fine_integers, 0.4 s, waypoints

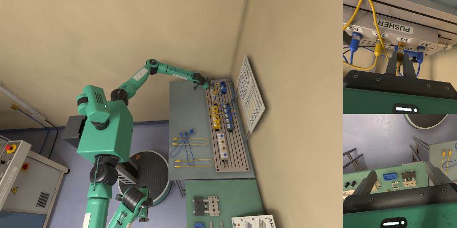R 298 -385 373, 0 0 -100, 0 100 0, 110. L 757 569 93, 71 4 -70, -6 100 -1, 14. Base. Camera 527 -484 1298, -10 55 -83, 99 0 -12
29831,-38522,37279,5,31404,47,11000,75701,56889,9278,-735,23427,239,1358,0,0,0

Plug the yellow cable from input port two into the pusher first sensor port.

29826,-38551,37272,5,31406,58,11000,75859,56944,8734,-739,23429,244,0,0,-6,-4
